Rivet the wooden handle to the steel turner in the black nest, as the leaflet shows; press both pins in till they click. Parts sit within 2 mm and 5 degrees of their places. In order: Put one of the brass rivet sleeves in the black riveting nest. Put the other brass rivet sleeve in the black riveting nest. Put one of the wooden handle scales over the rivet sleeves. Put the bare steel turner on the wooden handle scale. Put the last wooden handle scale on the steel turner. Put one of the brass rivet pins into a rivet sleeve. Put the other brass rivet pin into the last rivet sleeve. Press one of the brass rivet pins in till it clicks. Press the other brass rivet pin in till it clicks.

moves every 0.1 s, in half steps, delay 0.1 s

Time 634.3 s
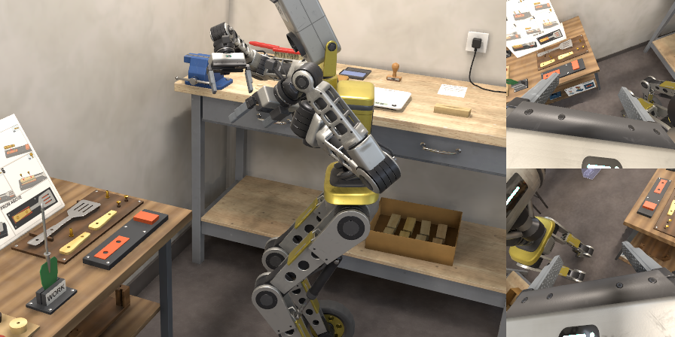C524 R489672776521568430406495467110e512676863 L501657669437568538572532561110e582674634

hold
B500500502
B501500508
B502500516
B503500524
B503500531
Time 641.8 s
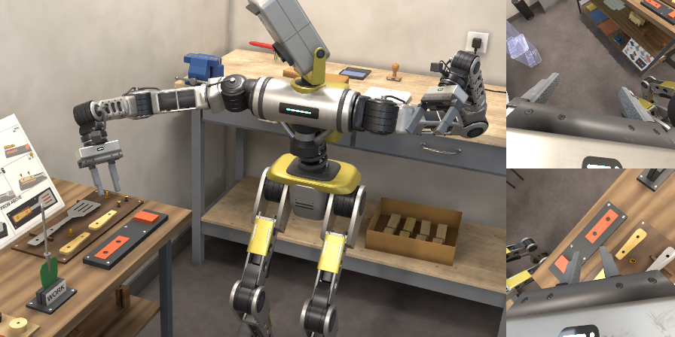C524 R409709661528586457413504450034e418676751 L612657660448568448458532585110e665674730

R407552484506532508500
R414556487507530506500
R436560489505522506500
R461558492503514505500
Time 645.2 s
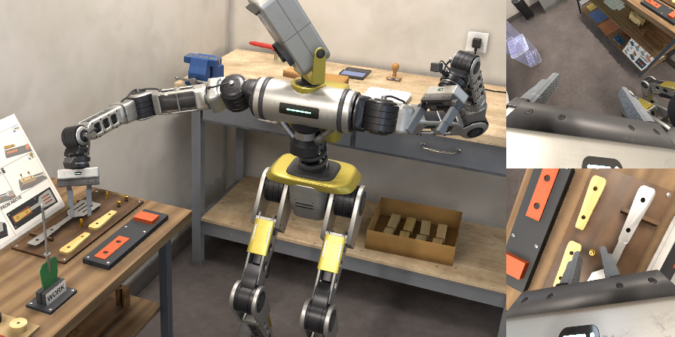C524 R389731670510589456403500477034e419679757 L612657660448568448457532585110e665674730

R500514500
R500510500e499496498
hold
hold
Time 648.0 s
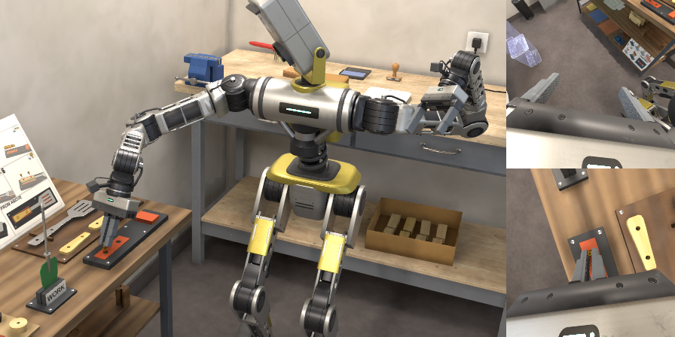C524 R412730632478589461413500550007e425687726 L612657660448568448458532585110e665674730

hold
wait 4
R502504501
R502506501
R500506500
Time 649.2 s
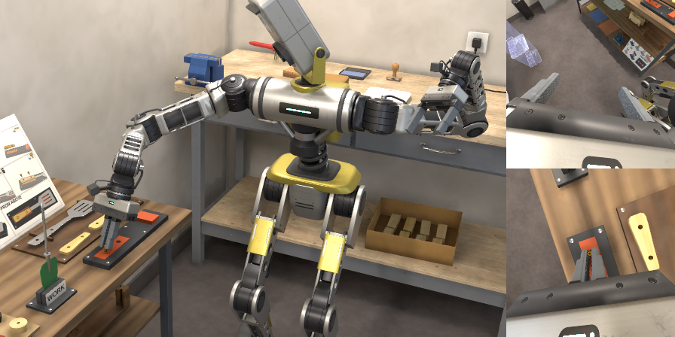C524 R413732632478590461413500550007e425687726 L612657660448568448457532585110e665674730

hold
hold
R500502500501500498527
hold
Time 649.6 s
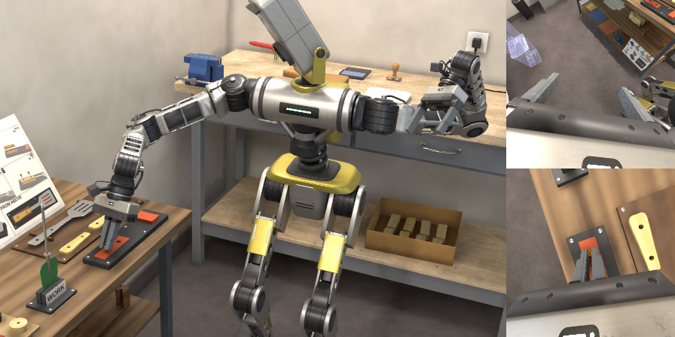C524 R413733632478589461413500550007e425688726 L612657660448568448458532585110e665674730

R500502500500500500500
hold
R500492500
R500480500
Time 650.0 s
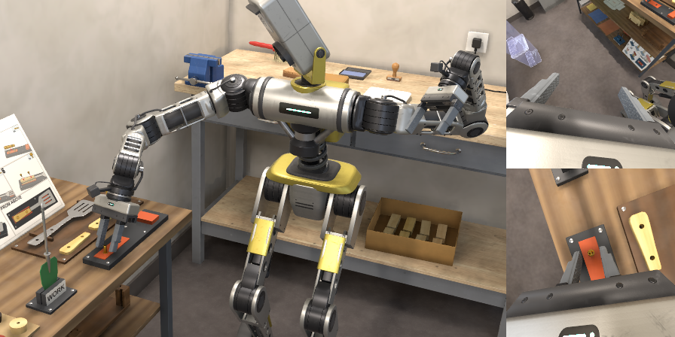C524 R413733633478590461413500550034e425688726 L612657660448568448457532585110e665674730

R497466516500502500500
R493458544500504500500
R487462571501508498500
R482476593502512499500
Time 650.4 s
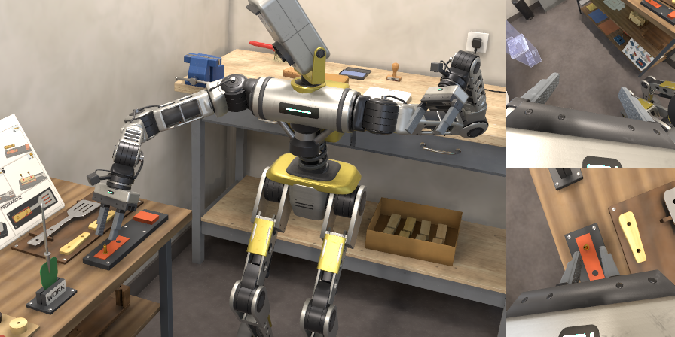C524 R412726639477589462414500551034e423685730 L612657660448568448458532585110e665674730

R483490606502512499500
R482498609502512499500
R482500607502514499500
R482500607502514499500
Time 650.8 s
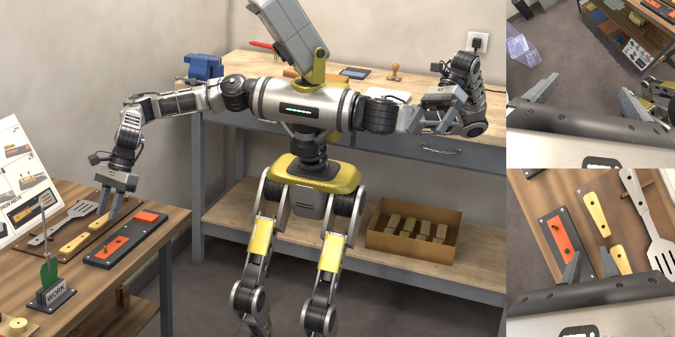C524 R408723661474590465419500559034e419680749 L612657660448568448458532585110e665674730

R482500607501512498500
R482502609501512496500
R482500607503514497500
R482500607502514499500
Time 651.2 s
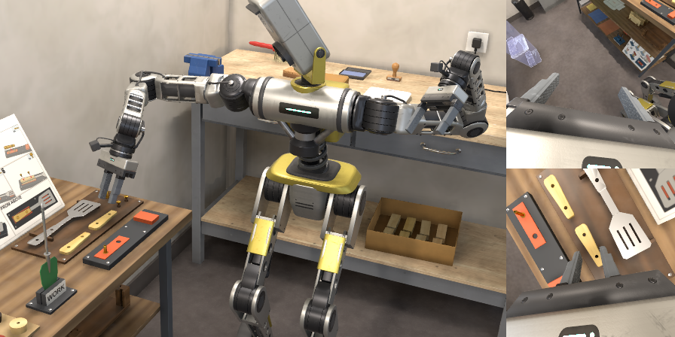C524 R404723684472591468425501567034e420668771 L612657660448568448458532585110e665674730

R482502607502512499500e540428581
R483504606502512499500e545436572
R485510592501510498500
R488522574501508498500
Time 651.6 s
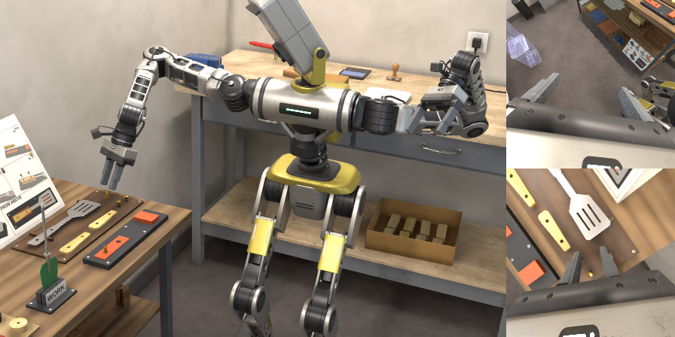C524 R400724706470591472432500573034e428653788 L612657660448568448458532585110e665674730

R492526548502506499500
R496522522
R498514506
hold
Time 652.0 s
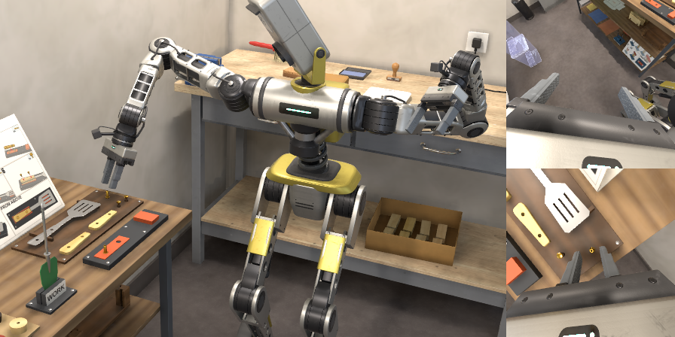C524 R399729715470592474434500575034e432647793 L612657660448568448458532585110e665674730

R500502500
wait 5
R496504499
R495508496
R497512497
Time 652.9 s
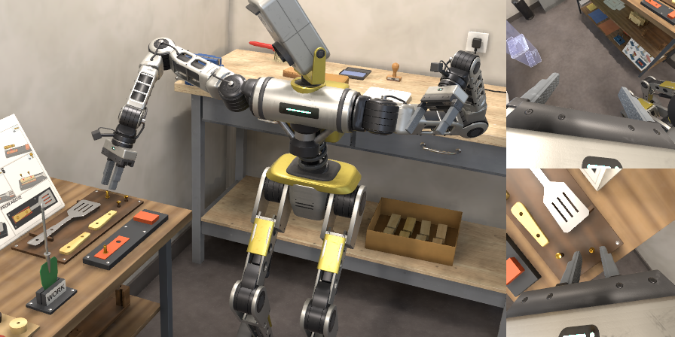C524 R399729715470592474434500576034e432648792 L612657660448568448457532585110e665674730

R498514499
R498516501
R500518500
R500514500
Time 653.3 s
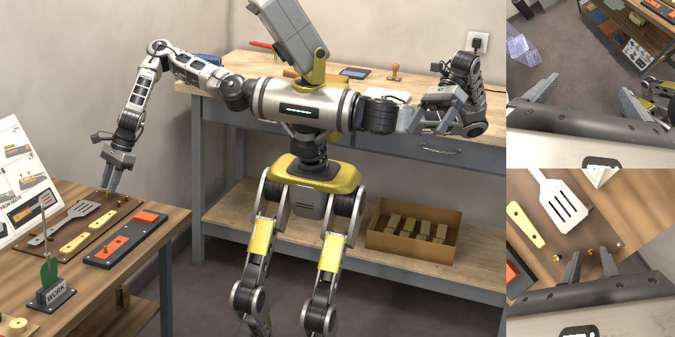C524 R398732715470592474434500576034e431649791 L612657660448568448457532585110e665674730

R500510500
hold
hold
hold
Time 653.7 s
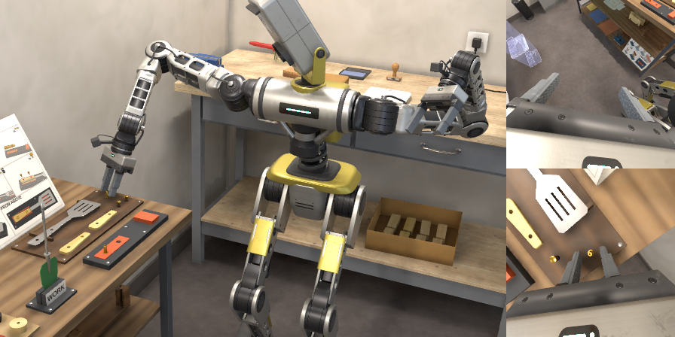C524 R398735714470592474434500575034e430650790 L612657660448568448457532585110e665674730

R500500500500500500466
hold
hold
hold
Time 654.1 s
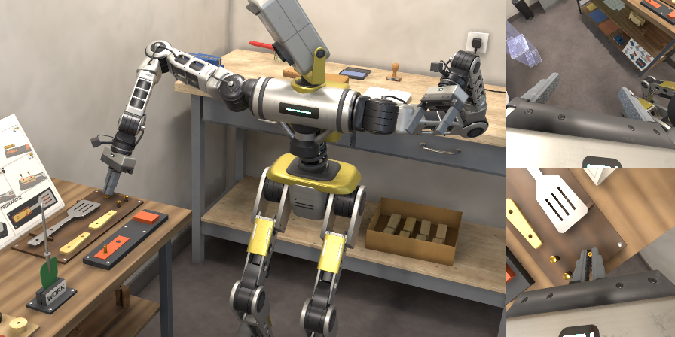C524 R398735714470592474434500576007e430650790 L612657660448568448458532585110e665674730

R500492500
R500476500
R504460487500498500500
R512450460500494500500
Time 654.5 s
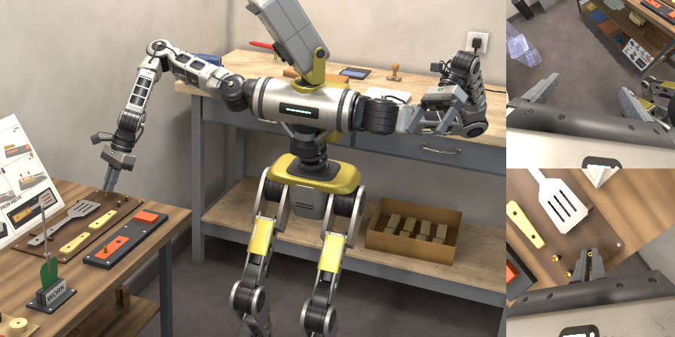C524 R398731714470592474434500576007e431649791 L612657660448568448458532585110e665674730

R520456433500490500500
R527472410500488500500
R529486396500486500500
R530494392500486500500
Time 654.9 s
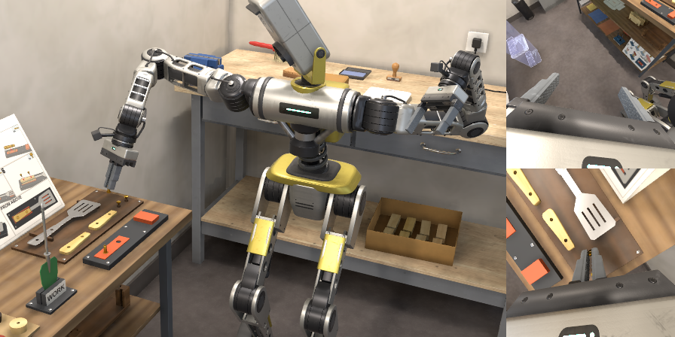C524 R403723699472592472429500570007e427654786 L612657660448568448457532585110e665674730

R532498393498486499500
R532500393498486501500
R532500393499486502500
R532500393500484500500e491556397
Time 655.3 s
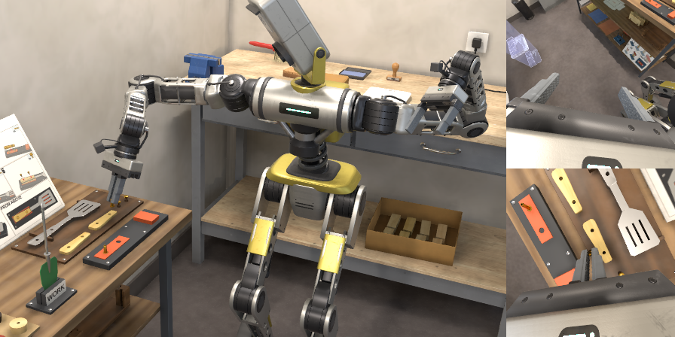C524 R410723676475592468422500562007e419671768 L612657660448568448457532585110e665674730

R532502395500484500500
R529506398500486500500
R526518412500488500500
R520532433498490501500
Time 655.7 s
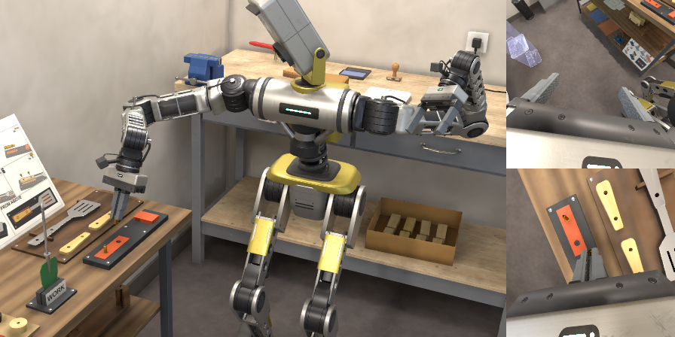C524 R416724654479592467416500554007e419681746 L612657660448568448457532585110e665674730

R513534458498494501500
R505526483
R501514498
R499506502
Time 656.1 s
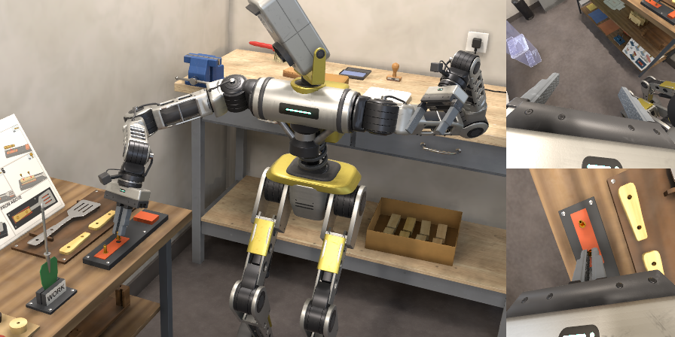C524 R419730646480592465414500550007e421686736 L612657660448568448458532585110e665674730

hold
hold
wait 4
R500504500
R500506500
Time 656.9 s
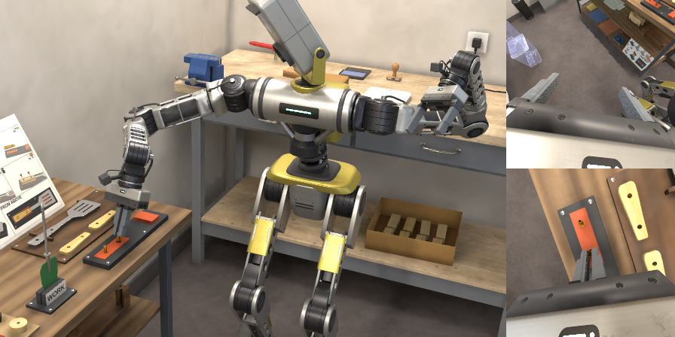C524 R419730646480591465414500550007e421686737 L612657660448568448457532585110e665674730

R500506500
R500506500
R500508500
R500510500
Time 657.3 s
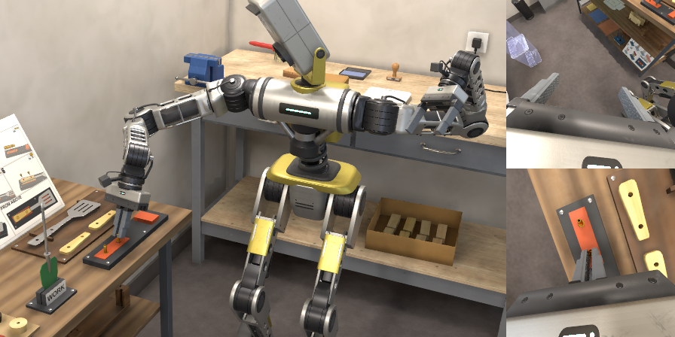C524 R419732646480591465414500550007e422686737 L612657660448568448457532585110e665674730

hold
hold
hold
R500502500500500500535
hold
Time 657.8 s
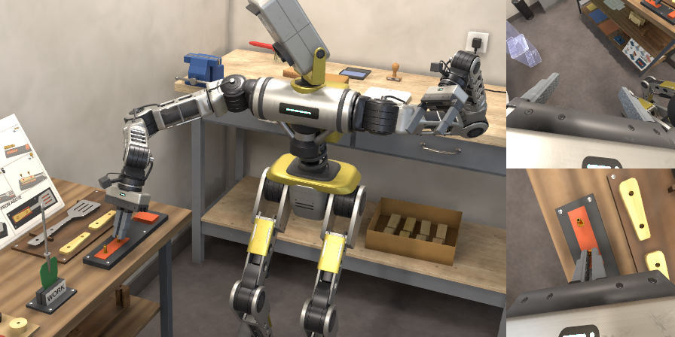C524 R418733646480591465414500550007e422687737 L612657660448568448458532585110e665674730

hold
hold
R500492500
R500478500
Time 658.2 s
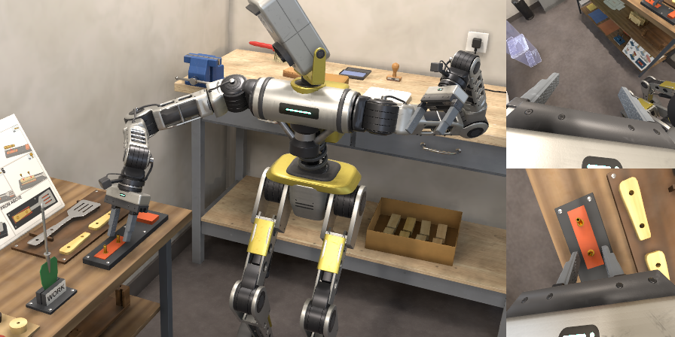C524 R418733646480591465414500550042e422687737 L612657660448568448457532585110e665674730

R489466501502498499500
R468458501507496496500
R444462500512494493500
R425476500517490491500
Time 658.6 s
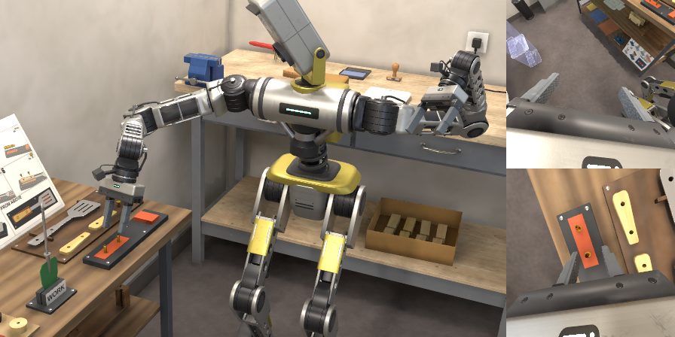C524 R414725646482593468413500549042e421684736 L612657660448568448457532585110e665674730

R415494499520488489500
R412506501519490491500
R427520501517492493500
R448532501512494495500
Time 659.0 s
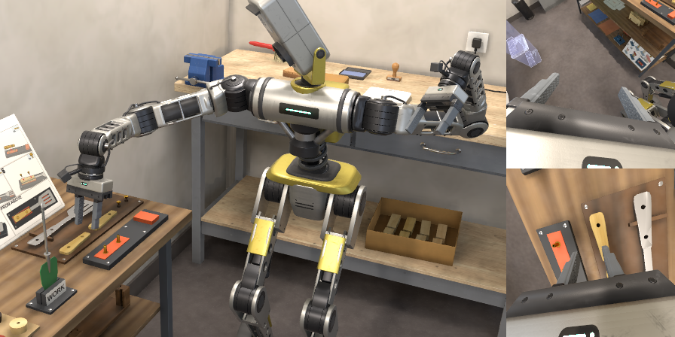C524 R396725646491598480409500542042e423681727 L612657660448568448457532585110e665674730

R470534502
R487526500502498501500
R496516501
hold
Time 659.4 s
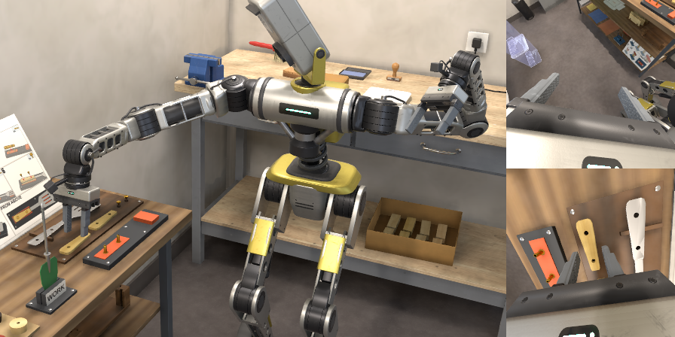C524 R391731647494599484408501539042e425680720 L612657660448568448457532585110e665674730

R500502500
hold
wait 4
R502510501500498500500
R502522501
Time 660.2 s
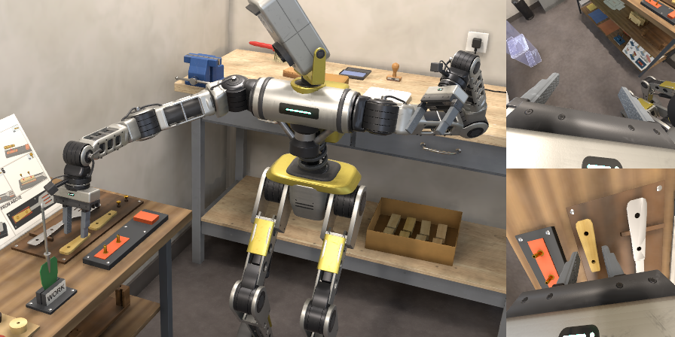C524 R391731646494599484408500540042e425681720 L612657660448568448457532585110e665674730

R500526500500498500500
R501524498
R501516498
R500510500
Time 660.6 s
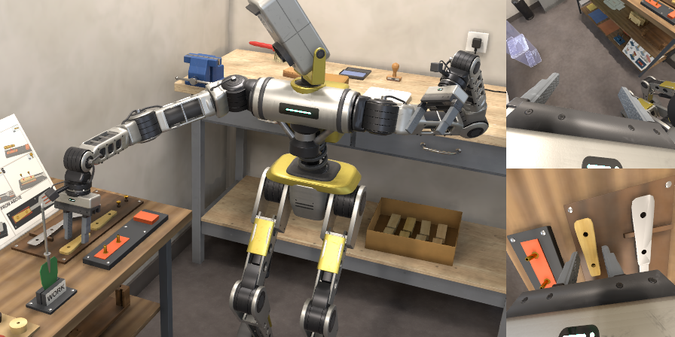C524 R391736646494599484408500538042e426683720 L612657660448568448458532585110e665674730

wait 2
R500500500
hold
R500500500500500500460
R500500500500500500460
